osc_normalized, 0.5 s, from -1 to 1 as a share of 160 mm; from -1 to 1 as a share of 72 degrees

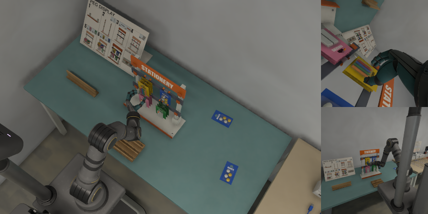R 559 119 1013, 100 1 -9, -1 100 0, 43, tips 12 10 104, 20 66 105, 5 67 105. Base. Camera -15 -364 2453, 37 23 -90, 59 -80 4

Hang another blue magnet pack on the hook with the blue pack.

[-0.249, -0.622, 0.000, 0.000, 0.000, 0.000, -0.12, 0.000, 0.000, 0.000, 0.000, 0.000, 0.000, 0.000, 0.000, 0.000, 0.000, 0.000, 0.000]
